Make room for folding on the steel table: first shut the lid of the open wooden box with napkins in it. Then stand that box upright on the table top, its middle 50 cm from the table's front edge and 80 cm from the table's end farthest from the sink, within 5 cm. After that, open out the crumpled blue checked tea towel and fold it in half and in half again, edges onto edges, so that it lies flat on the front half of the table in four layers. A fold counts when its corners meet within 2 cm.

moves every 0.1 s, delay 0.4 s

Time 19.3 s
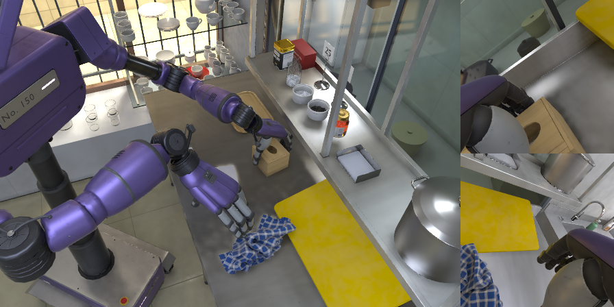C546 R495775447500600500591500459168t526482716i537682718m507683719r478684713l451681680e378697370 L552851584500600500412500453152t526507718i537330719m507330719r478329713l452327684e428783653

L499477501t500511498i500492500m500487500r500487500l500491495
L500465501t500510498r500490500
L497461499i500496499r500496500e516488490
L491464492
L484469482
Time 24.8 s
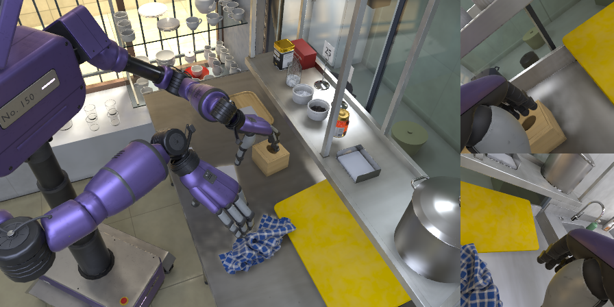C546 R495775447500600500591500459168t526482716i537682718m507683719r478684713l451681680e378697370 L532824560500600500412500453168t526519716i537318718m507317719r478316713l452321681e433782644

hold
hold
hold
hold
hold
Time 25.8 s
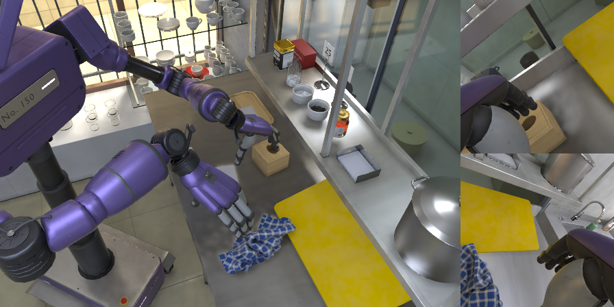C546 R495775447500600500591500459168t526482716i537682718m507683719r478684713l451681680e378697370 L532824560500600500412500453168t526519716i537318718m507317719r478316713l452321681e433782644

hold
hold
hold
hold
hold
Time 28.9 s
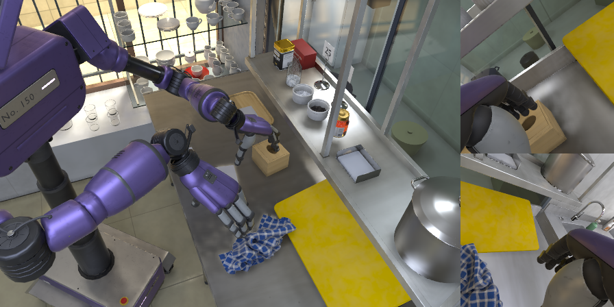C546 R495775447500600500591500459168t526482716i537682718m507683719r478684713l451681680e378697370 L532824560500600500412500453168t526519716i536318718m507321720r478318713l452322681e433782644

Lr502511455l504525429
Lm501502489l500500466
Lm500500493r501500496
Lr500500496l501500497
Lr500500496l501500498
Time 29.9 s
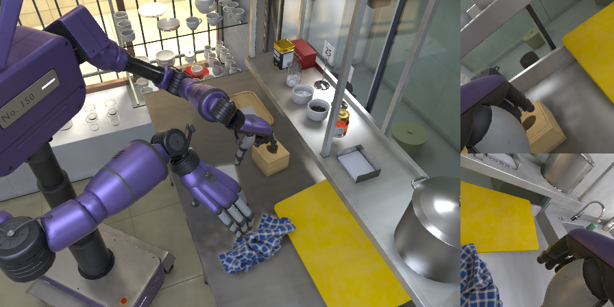C546 R495775447500600500591500459168t526482716i537682718m507683719r478684713l451681680e378697370 L532824560500600500412500453121t526519716i527318718m511424631r483431618l463432605e433782644

Ri491500499m503405433r503397448l510407492
Rm503432425r504412407l513394444
Rm503471446r504460419l509432421
Rl502481437
Rm501498489l500500476
Rm500500492r500500497l500503492
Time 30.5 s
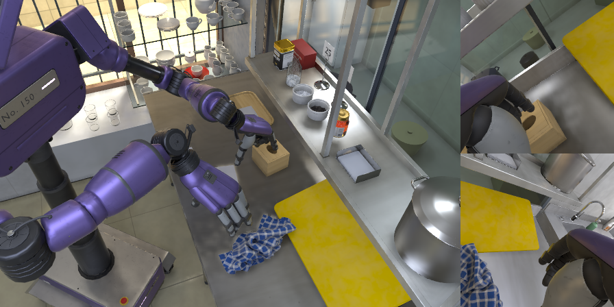C546 R495775447500600500591500459128t526481716i528682717m509590673r479591681l457609685e378697370 L532824560500600500412500453121t526519716i527318718m511424631r483430616l463432604e433782644

Rr500500498l501501495
hold
hold
Rl501500499
hold
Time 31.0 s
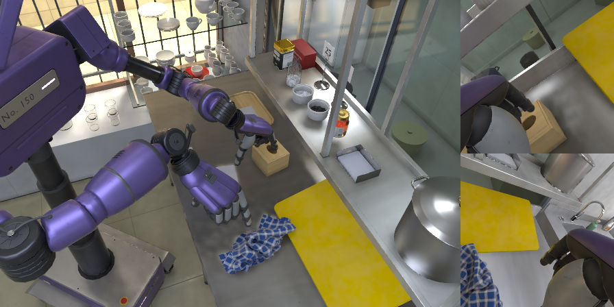C546 R495776447500600500591500459122t526481716i527682717m511576631r482570617l462568608e378697370 L532824560500600500412500453121t526519716i527318718m511424631r483430616l463432604e433782644

R497501502502501500500
R496503504504502500500
R495506505506503501500e501509501
R494508506507504501500e501508501
R493509507509505502500e498510497
R491511509511505502500e499513496
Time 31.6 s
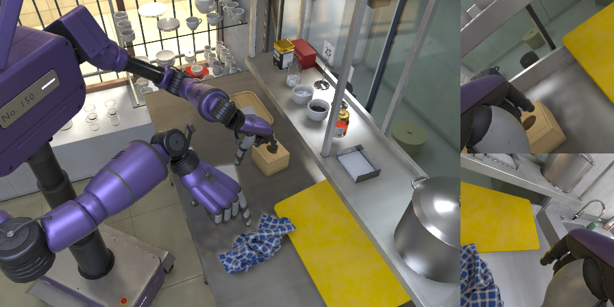C546 R494776448500600502591501458122t526481716i527682717m511576630r483570616l463568605e378697370 L532824560500600500412500453121t526519716i527318718m511424631r483430616l463432604e433782644

R491510510513507502500e497512495
R488514511515509504500e496515494
R488513512517510504500e495517493 Le505499490
R487512513518511505500e493517491
R486509513519512505500e493516492
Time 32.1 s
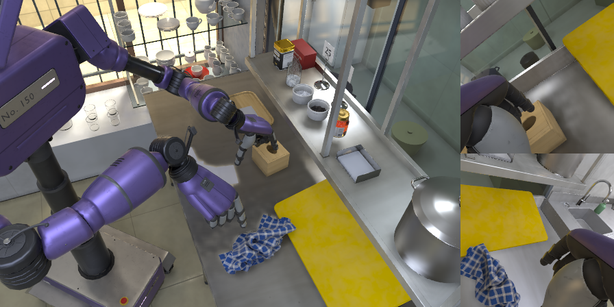C546 R491781452498598519587511451122t526481716i527682717m511576630r483570616l463568605e376699367 L532823560500600500412500453121t526519716i527318718m511424631r483430616l463432604e433782644

R484511514520513507500e493519492 Le504500490
R486508514522516507500e492518491
R485510513523517509500e490522490
R487505513524518510500e488521489
R486502510524519511500e489519490
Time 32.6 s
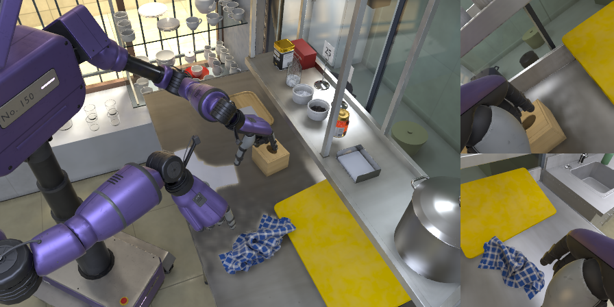C546 R484788461497586550573536442122t526481716i527682717m511576630r483570616l463568605e371705360 L532823560500600500412500453121t526519716i527318718m511424631r483430616l463432604e433782644

R487502508525521513500e487521489
R489499506526522514500e486521489
R491497503526523515500e486520490
R491497499526523517500e485521490
R493496496527524518500e484521490
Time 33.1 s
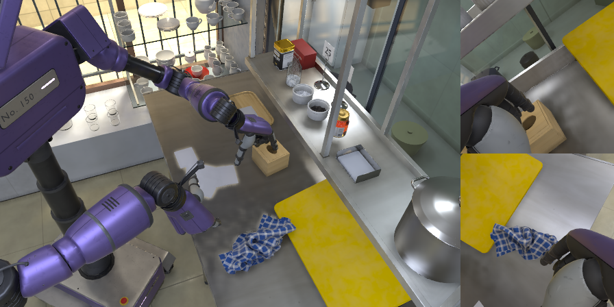C546 R478789471511553584537576447122t526481716i527682717m511576630r483570616l463568605e361714350 L531824560500600500412500453121t526519716i527318718m511424630r483430616l463432604e434782644

R495496492527525519500e483521490
R496497488526525520500e483521491
R496499483526524522500e481523491
R496499480527525522500e481524492
R497501477527525523500e481524493
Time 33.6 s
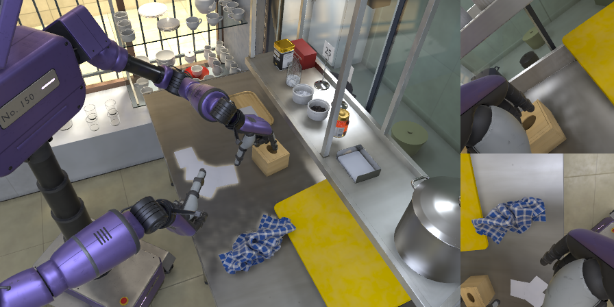C546 R477785471540519590495598482122t526481716i527682717m511576630r483570616l463568605e352720343 L532824560500600500412500453121t526519716i527318718m511424630r483430616l463432604e434782644

R497504474527524523500e481524494
R497505471527524523500e479524494
R495508470527524524500e478525494
R494509468527524524500e478524495
R493512467526523523500
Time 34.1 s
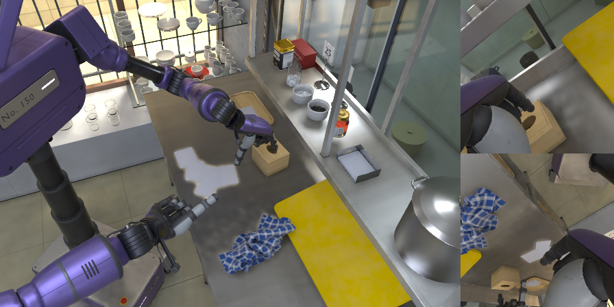C546 R478784459577505564459581543122t526481716i527682717m511576630r483570616l463568605e338726334 L532824560500600500412500453121t526519716i527318718m511424630r483430616l463432604e434782644

R493513467526522522500
R491516467526522522500
R490516467525522521500
R488517468524521521500
R486517469524520520500
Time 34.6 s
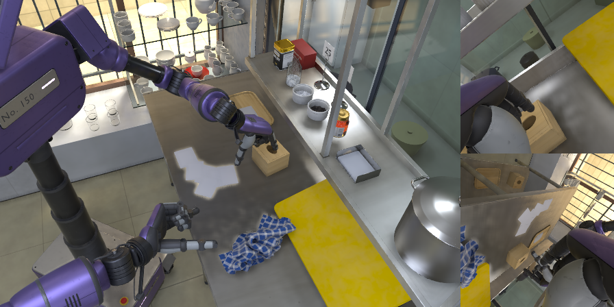C546 R477791440593523528466525591122t526481716i527682717m511576630r483570616l463568605e323731328 L532824560500600500412500453121t526519716i527318718m511424630r483430616l463432604e434782644

R486517470523520518500
R486518471521519517500
R485518472520518516500
R484517474520517515500
R484516476518517514500
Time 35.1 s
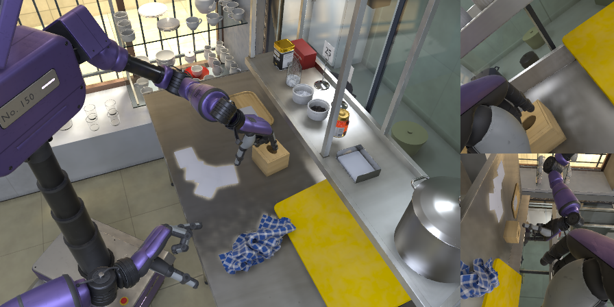C546 R470804419582557509512468594122t526481716i527682717m511576630r483570616l463568605e306735323 L532824560500600500412500453121t526519716i527318718m511424630r483430616l463432604e434782644

R485515478516516513500
R486514481515514512500
R486514483513513510500
R487511485512512509500
R487511487510510508500
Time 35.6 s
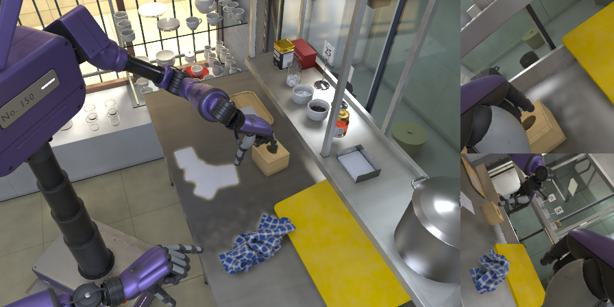C546 R462813406566575509550448569122t526481716i527682717m511576630r483570616l463568605e296737321 L532824560500600500412500453121t526519716i527318718m511424630r483430616l463432604e434782644

R490508488508509507500e504499500
R491508491507508506500e507498500
R493505493505506504500e508498500
R494503495504504503500
R495502498502502502500
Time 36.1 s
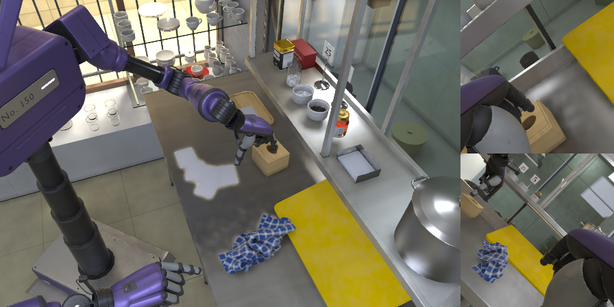C546 R454821397553583516573446542122t526481716i527682717m511576630r483570616l463568605e288739320 L532824560500600500412500453121t526519716i527318718m511424630r483430616l463432604e434782644

R497501500501501501500
hold
hold
hold
hold
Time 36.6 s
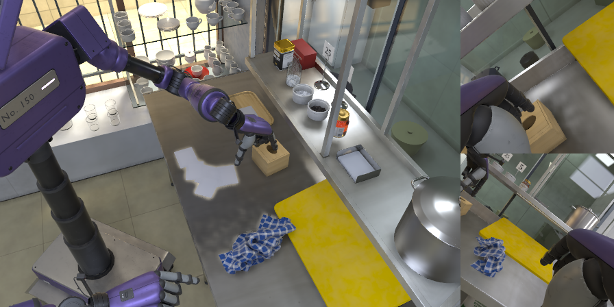C546 R452824394549585519580448530122t526481716i527682717m511576630r483570616l463568605e284739320 L532824560500600500412500453121t526519716i527318718m511424630r483430616l463432604e434782644

hold
hold
R498500501
R497499501
hold
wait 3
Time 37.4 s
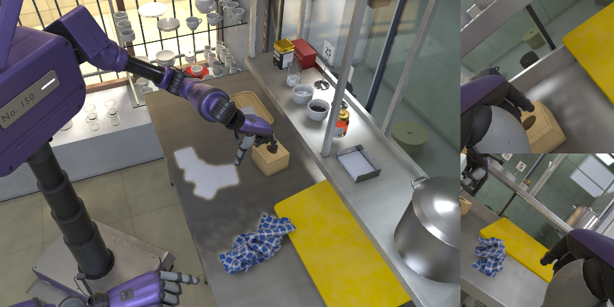C546 R451824394549585519580448530122t526481716i527682717m511576630r483570616l463568605e285738319 L532824560500600500412500453121t526519716i527318718m511424630r483430616l463432604e434782644

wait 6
Rt500504501i500489502 L496500491500502500500t500489502i500504501
Rt500512501i500481502 L492501480500504499500t500482502i499511502
R499500500t500511501i500483501 L487502468500505499500t500483501i500513501
Rt500513500i500488500 L484503459500507498500t500488500i500508499
Rt500512500i500488500 L482504453500508498500t500489500i500503498e507506467
Rt500513500i500487500 L481505451500509499500t500487500i500508499
Rt500513500i500487500 L481505451500509499500t500487500i500512500
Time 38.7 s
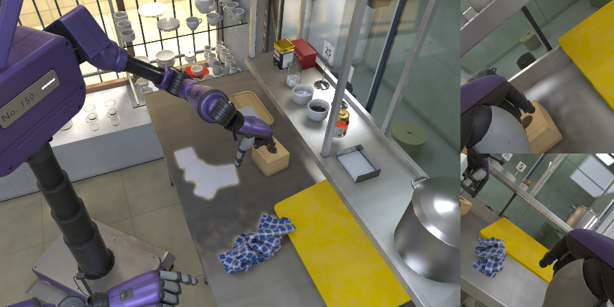C546 R451824394549585519580448530105t527490718i527667720m511576630r483570616l463568605e284738319 L530824555500600500410500457101t527505718i526331721m511424630r483430616l463432604e434784640

Rt500513500i500488500 L481505451499509499500t500489500i500512500
Rt500512500i500487500 L481505451499509499500t500490500i500512500e504505466
Rt500511500i500488500 L481504451499509499500t500491500i500512500e504503467
Rt500511500i500488500 L481504451498509498500t500491500i500512500e503504466
Rt500511500i500488500 L482504451498509498500t500493500i500512500e501504466
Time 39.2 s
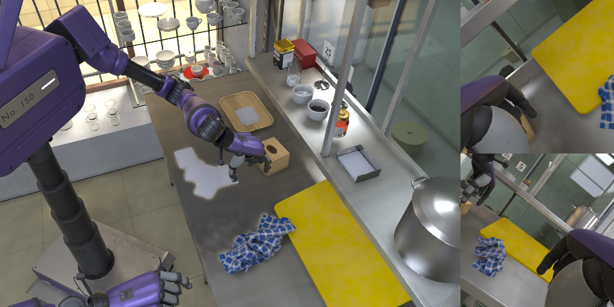C546 R451824394549585519580448530079t527507718i527649719m511576630r483570616l463568605e284738319 L522827531503600501405503469078t527487718i527342719m511424630r483430616l463432604e435787628

Rt500510500i500495500 L481505452499509499500t500499500i500502500m500500499r500500499e500504466
Rt500510500i500495500 L481504451498509499500t500501500i500502500e500502466
Rt499510500i499497500 L481504451498509499500t500501500i500502500e500502466
Rt500499500i500497500l500500499 L481505451498509498500t500495499i500508499m500500497r500499497l501499498e499501466
Rt500503499i500492499m500500497r500501497l500501497 L481505451498509498500t500499500i500501500m500499500r500499500l501500500e498501466
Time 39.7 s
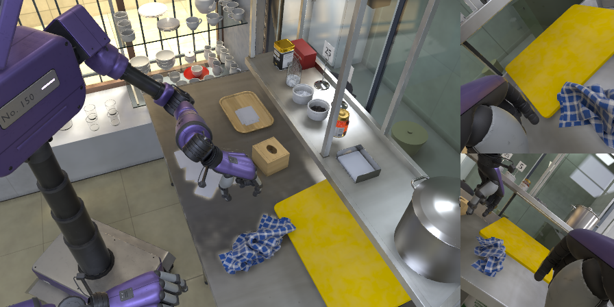C546 R451824394549585519580448530049t527527718i527628719m511576630r483570616l463568605e284738320 L512830501506600502401506487053t527473718i527362720m511424630r483430616l463432604e436790608

Rt500501500i500499500m500501500r500501500l501500500 L481505452498509498500t500494500i500504500m500500499r500500498l500500499e497500466
Rt500508499i500496499m500500499r500500499l501500499 L480506453498509499500t499500500i500498500m500500502r500500502l500500501e497499467
Rt500503500i499503500m500501502r500500502l501500501 L478508455498508501500r500500501l500500501e495499467
Rm500500502l500500501 L475514464498506504500t500502500e493502471
Rr500500501 L472520476499504507500e491504477
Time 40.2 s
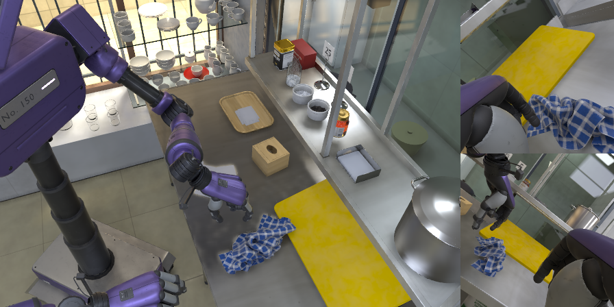C546 R451824394549585519580448530041t527533717i527625719m511576629r483570615l462568604e284738319 L503833477508600501400508502050t527471717i527367719m511424628r483429614l463431603e436791594

Rt500500501 L471524489499502510500
L472524497499500512500
L478521502500499510500
L484515502500499508500
L492506501
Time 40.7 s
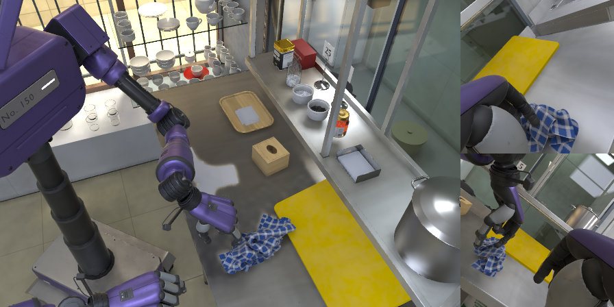C546 R451824394549585519580448530036t526538717i526625719m511576630r483571616l463568604e284738319 L489841454500600502401500515051t526471718i527365719m511424630r483429616l463432604e432792577

hold
hold
hold
hold
L499500501
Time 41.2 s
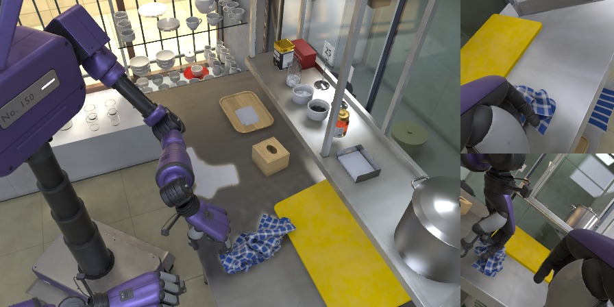C546 R451824394549585519580448530036t526539718i526625719m511576630r483571616l463568605e284738319 L480849454486599502402486513051t526471718i527365719m511424630r483429616l463432604e428795576

hold
hold
hold
L503507502
L507515504
L507518505
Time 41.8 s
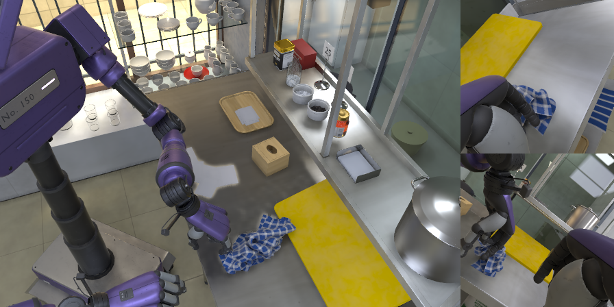C546 R451824394549585519580448530036t526539718i526625719m511576630r483571616l463568605e284738319 L480850454486599502402486514051t526471718i527365719m511424630r483429616l463432604e428795576

L505516503
L502513502e501498497
L499510501
L499505501
L498502500
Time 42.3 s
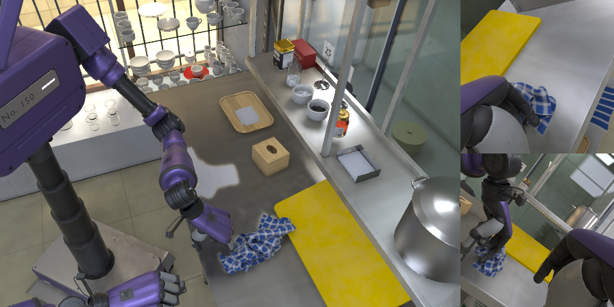C546 R451824394549585519580448530036t526539718i526625719m511576630r483571616l463568605e284738319 L483856455485599502402485513051t526471718i527365719m511424630r483429616l463432604e428796577

L494501498
L489501497i499500501
L485500496i499500501
L484501495
L484501495
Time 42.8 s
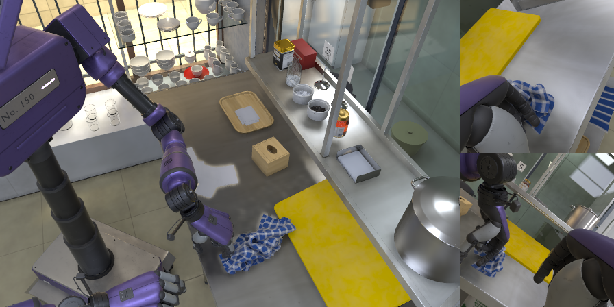C546 R451824394549585519580448530036t526539718i526625719m511576630r483571616l463568605e284738319 L482860455487599502402486513051t526471718i527365719m511424630r483429616l463432604e427797578

L485501495
L485501496i501501500
L485501496
L485501496
L485501495
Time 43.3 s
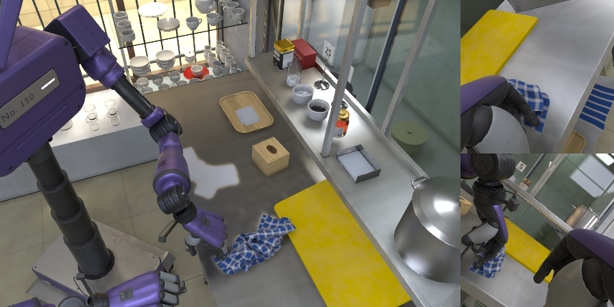C546 R451824394549585519580448530036t526539718i526625719m511576630r483571616l463568605e284738319 L476859453487599501402487513051t526471718i526364720m511424630r483429616l463432604e425798577

L484501495
L484501495
L485501495e500497489
L485501496
L486501496
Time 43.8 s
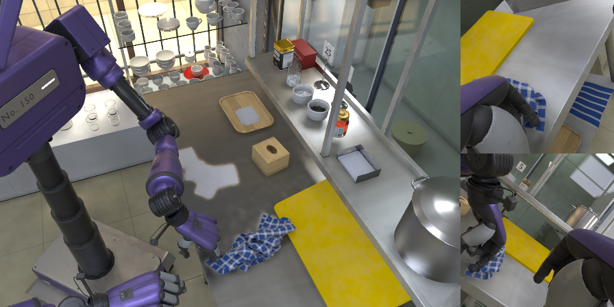C546 R451824394549585519580448530036t526539718i526625719m511576630r483571616l463568605e284738319 L469859450487599501402487513051t526471718i526365720m511424630r483429616l463432604e422800575

L487501497
L491501498i500501499
L496500499
L499494500
L499488501t500496500i500504500
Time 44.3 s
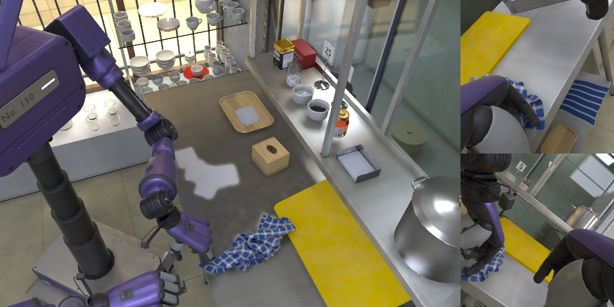C546 R451824394549585519580448530036t526539718i526625719m511576630r483571616l463568605e284738319 L461859447487599501402487513051t526471718i526365720m511424630r483429616l463432604e419801572

L499486501499501499500t500488500i500511501
L498489501498501496500t500488500
L499496501497501492500t500489500i500510500
L498502501495501489500t500498499i500503499m500500499r500500499l500500499
L498505502494501488500t500499500i500504500m500500501r499500500l501500500
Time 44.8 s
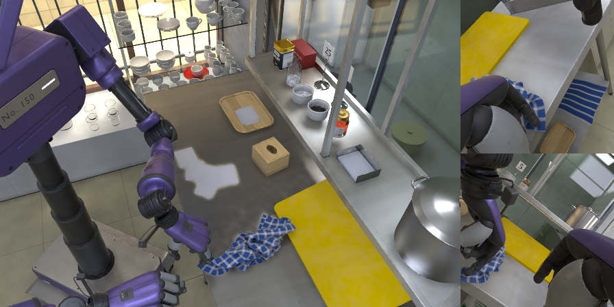C546 R451824394549585519580448530036t526539718i526625719m511576630r483571616l463568605e284738319 L460856447487599501402487514045t527467718i527370719m511424630r483429616l463432604e420801572

L498504502493501487500t500499500i500502500m500499500e497506517
L498505502493501487500t500494499i500506499m500500498r500500497l501500498e498505516
L498506501493501487500t500499500i499502500m500499500r501500500l501500500
L498506501493502487500t500496499i500505499m500500498r500500498l500500498
L498506502493502487500t500501500i500499500m500500502r500500501l500500501
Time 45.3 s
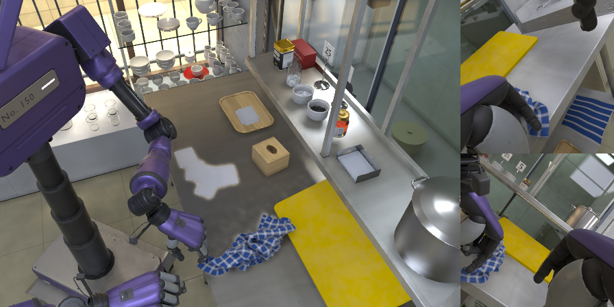C546 R451824394549585519580448530036t526539718i526625719m511576630r483571616l463568605e284738319 L461856447507599492402508516031t526458717i527378720m511424630r482430615l463432604e417805580

L498506502493501487500t500496500i500504499m500500498r499500498l500500499
L498506501493501486500t500502501i499499501m500500502r500500501l500500501e495504510
L498507501493501486500t500497500i500504500m500500498r500499499l501500499e496503509
L498507501493502487500t499503501i499498501m500500503r500500502l501500502
L498507501493502488500t500502500
